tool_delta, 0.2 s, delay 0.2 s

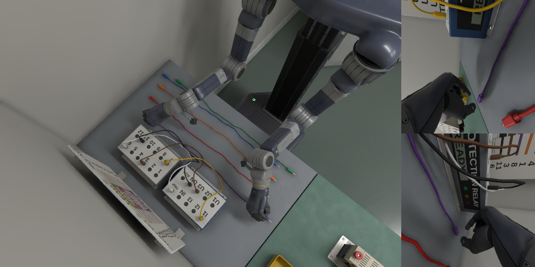R -270 1041 459, -55 68 48, -65 0 -76, 9, tips 15 30 124, 15 63 125, 7 44 74, -10 40 66, -21 39 59. L 192 1041 41, 53 69 -50, 68 0 73, 9, tips 15 -30 124, 15 -64 125, 7 -44 74, -10 -41 66, -21 -39 60. Base. Camera 1082, -4 94 34, 100 5 0

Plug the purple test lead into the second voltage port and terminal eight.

R518500516502500501501t500499500i500500500m500500500r500500500l500500500 L519501516499499500499t500500500i500500500m500500500r500501499l500500500 B500500500
